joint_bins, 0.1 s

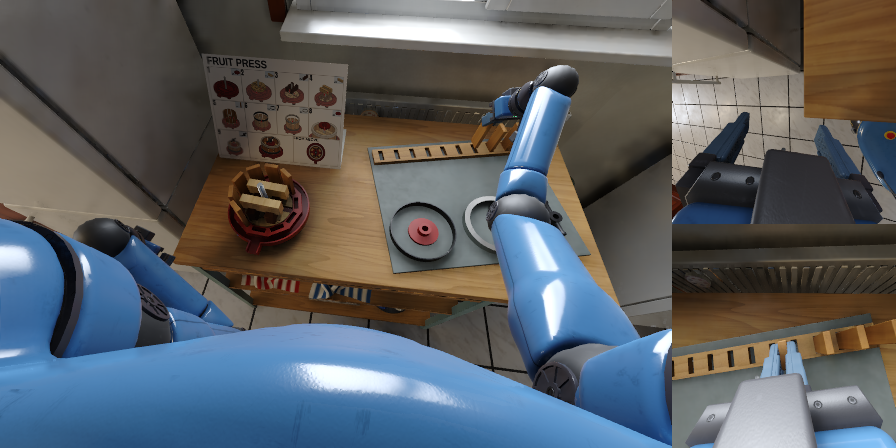R joints 17 53 59 15 -83 -27, 790 -369 147, 52 11 -85, 21 -98 0, 11. L joints 55 -3 137 0 -110 -70, 287 511 68, 23 33 -92, -21 -90 -38, 94. Torso joints 559. Base. Camera 95 8 686, 47 6 -88, 12 -99 0

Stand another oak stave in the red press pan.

123 120 148 125 117 136 0 128 128 128 128 128 128 255 128 128 128 128
